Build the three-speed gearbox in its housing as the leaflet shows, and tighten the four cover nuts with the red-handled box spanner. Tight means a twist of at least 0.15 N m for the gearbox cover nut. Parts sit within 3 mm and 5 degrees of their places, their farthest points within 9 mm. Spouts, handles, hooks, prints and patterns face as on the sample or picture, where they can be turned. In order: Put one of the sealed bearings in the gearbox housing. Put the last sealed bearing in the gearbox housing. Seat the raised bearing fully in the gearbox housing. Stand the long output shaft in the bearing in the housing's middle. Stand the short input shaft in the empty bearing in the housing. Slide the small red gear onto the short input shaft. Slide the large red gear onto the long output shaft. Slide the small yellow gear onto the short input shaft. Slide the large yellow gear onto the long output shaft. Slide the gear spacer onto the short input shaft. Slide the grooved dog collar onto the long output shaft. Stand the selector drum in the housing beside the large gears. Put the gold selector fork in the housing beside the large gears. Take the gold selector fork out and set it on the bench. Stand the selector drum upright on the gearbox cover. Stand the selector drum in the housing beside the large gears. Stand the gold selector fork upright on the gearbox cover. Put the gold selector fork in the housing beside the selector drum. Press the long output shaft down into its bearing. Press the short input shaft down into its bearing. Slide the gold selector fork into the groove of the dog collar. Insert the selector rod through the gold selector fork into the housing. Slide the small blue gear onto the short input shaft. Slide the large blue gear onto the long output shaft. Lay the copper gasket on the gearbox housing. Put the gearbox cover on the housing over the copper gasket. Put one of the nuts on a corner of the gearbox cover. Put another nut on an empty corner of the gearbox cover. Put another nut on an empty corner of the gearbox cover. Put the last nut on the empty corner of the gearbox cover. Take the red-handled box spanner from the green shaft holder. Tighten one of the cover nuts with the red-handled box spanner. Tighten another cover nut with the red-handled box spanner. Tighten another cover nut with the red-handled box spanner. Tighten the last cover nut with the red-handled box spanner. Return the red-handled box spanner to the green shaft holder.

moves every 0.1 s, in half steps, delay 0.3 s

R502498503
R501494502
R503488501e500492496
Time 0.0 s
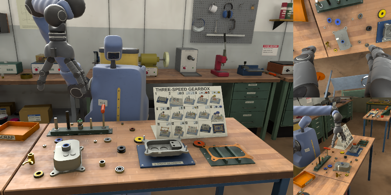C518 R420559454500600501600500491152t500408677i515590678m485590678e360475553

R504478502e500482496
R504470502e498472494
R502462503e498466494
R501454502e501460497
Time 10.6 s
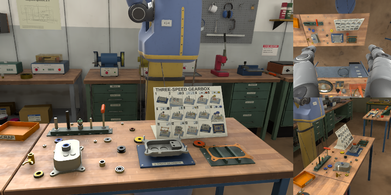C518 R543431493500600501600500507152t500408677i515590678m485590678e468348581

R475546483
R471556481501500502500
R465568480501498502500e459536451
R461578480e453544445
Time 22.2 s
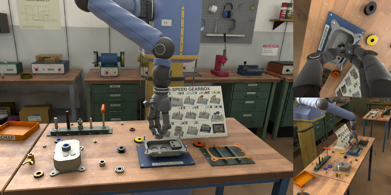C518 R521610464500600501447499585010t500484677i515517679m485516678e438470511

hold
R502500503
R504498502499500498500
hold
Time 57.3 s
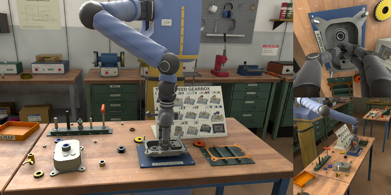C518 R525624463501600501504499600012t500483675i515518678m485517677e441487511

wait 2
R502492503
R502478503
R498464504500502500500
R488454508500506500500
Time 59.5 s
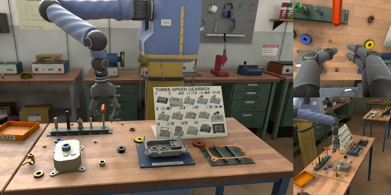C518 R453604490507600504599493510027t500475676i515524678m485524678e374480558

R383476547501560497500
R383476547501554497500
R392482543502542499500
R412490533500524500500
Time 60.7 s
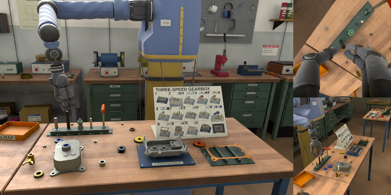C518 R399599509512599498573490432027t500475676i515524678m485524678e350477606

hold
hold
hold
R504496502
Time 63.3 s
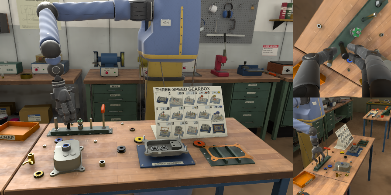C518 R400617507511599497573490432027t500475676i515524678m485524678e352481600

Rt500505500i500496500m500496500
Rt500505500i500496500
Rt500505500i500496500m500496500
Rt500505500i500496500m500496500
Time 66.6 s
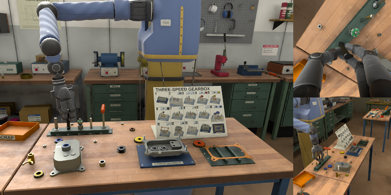C518 R400614507511599497573490432000t500489675i515517678m485500675e352480601

R603472443501516502500e536502412
R609476444500518500500e538504416
R611480447500520500500i500482493e543510415
R614480448500520500500e550512411
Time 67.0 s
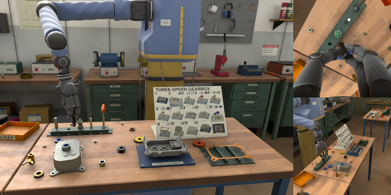C518 R413606499511599496568490427000t500489675i515517678m485500675e356480591

R616484451500522500500e552510414
R617486456499522498500e556510416
R619486456499522498500e562508415
R619488459500524500500
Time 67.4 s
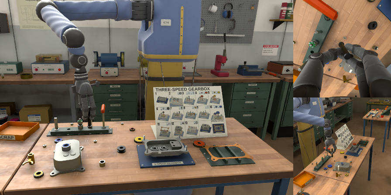C518 R437602487510599496557491418000t500489675i515517678m485500675e365481572

R618488462498524501500
R618490465497522499500
R620492468499520498500e579510423
R622492471500520500500
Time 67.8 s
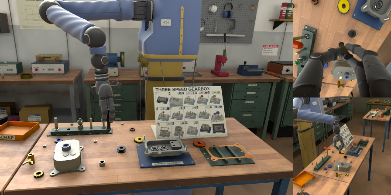C518 R462600477509599494541491409000t500489675i515517678m485500675e379483553

R623492473500518500500
R625496476499518498500
R620500480497516499500e590512440
R611508488498510501500
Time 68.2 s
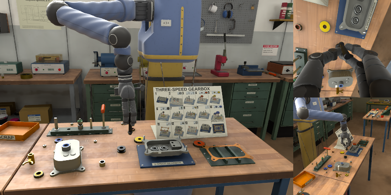C518 R487600469508599493526491404000t500489675i515517678m485500675e396485536

R596512490500506500500
R562526496
R526536500
R505530504
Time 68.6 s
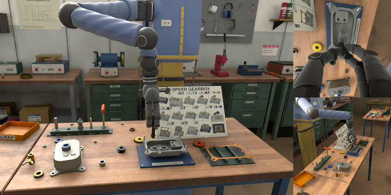C518 R513600464507599492516491402000t500489675i515517678m485500675e415488522

R499518503t500514494i500481492
R501506502
hold
hold
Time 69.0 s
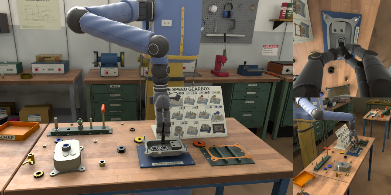C518 R521607463507599492514491401000t500489675i515517678m485500675e423493519

hold
hold
hold
hold
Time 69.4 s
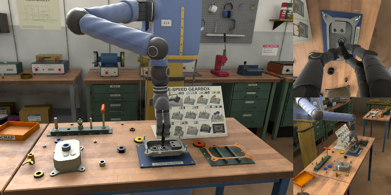C518 R521609463507599492514491401000t500489676i515517678m485500675e423494519

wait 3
R502498503
R505502504497502499500
R508506505496500498500
R508506505498500497500
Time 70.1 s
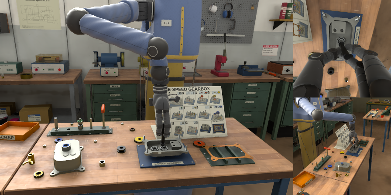C518 R521609463507599492514491401000t500489676i515517678m485500675e423494519

R505506504498500497500
R505506504
R502508503
R501508502e504504500
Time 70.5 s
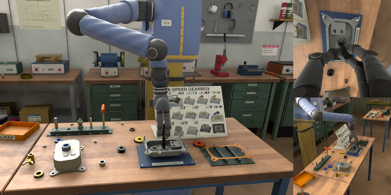C518 R522610464508599490514489402000t500489676i515517678m485500675e422495520

R501508502e504504500
R502510503e504506500
R502514503
R501494502
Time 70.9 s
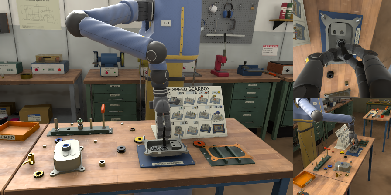C518 R523613464509599490514488402000t500489676i515517678m485500675e422497520

hold
hold
hold
hold
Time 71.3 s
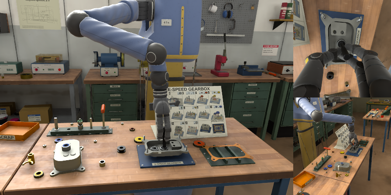C518 R522614464509599490514488402000t500488676i515516678m485500675e422497520

hold
Rt500512495i500486494m500495498
Rt500504498i500495498m500498499
Rt500499500i500501500m500501500
R502496503t500498500i500502500m500502500
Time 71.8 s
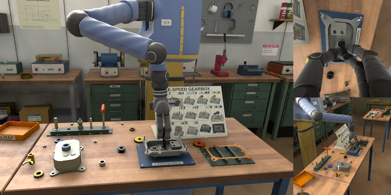C518 R522613464509599490514488402000t500488676i515516678m485500675e422497520

Rt500497500i500503500m500504500
Rt500496500i500504500m500505500
Rt500489500i500510500m500518502
Rt500491500i500507500m500518503
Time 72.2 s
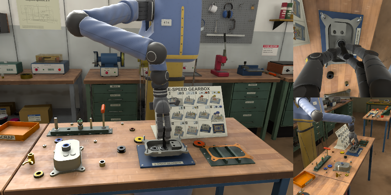C518 R523613464509599489514488402001t500486676i515519678m485501675e422497520

Ri500503500m500515502
Ri500498500m500508501
Rt500499500i500497500
hold
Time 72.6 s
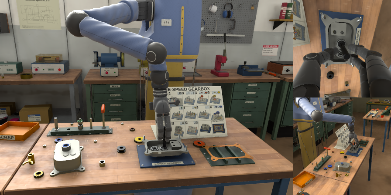C518 R523613464509599489514488402023t500476676i515527678m485517677e422497520

Rm500501500
hold
R503494501
R503482501
R501466502
R502436503
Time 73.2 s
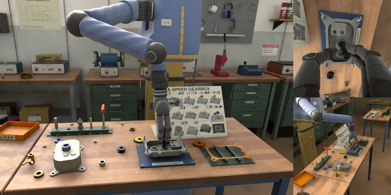C518 R523613464509599490514488402026t500475676i515524678m485523678e422497520

R500412504
R498414504e492458498
R488434508e483462504
R456462517
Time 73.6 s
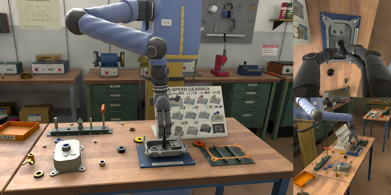C518 R523606464509599489514488402026t500475676i515524678m485523678e421493520

R422486527
R396498534
R384504542e409498566
R381506541501500502500e411496569
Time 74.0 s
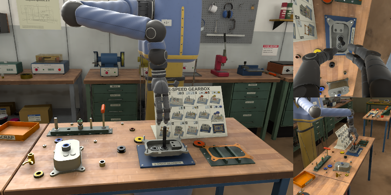C518 R518592465509599489514488402026t500475676i515524678m485523678e415485522

R381508541e415492571
R384510542503498501500
R383504540
R378506540501500502500
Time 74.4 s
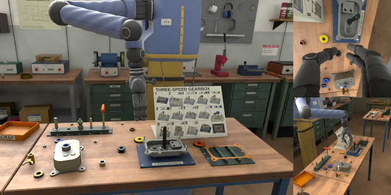C518 R493593473509599489514488402026t500475676i515524678m485523678e395484536

R380506542e431492585
R383506540501500502500
R380504539
R383506540501500502500
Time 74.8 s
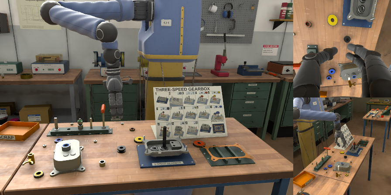C518 R467595481509599490514489402026t500475676i515524678m485523678e377484555

R381506541
R378504540501500502500e455484586
R378504540
R381504541501498502500
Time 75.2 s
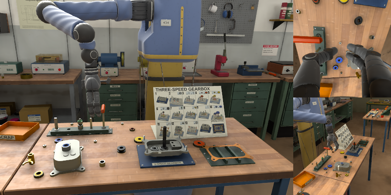C518 R441597489508599490515489402026t500475676i515524678m485523678e364482574

R384508542
R383510540
R385512539
R403516534
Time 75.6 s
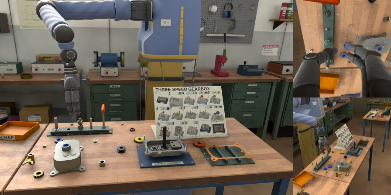C518 R414599498508599491516490402026t500475676i515524678m485523678e354479594

R428520525
R462522515
R491516504
R503506501
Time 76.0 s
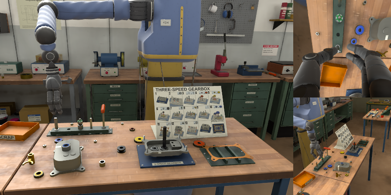C518 R390602505508599491516490402026t500475676i515524678m485523678e350478609

hold
hold
hold
hold
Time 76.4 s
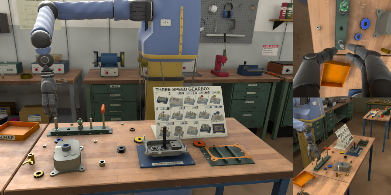C518 R385607507508599492516490402026t500475676i515524678m485523678e349479611

hold
hold
hold
R502506503501500502500
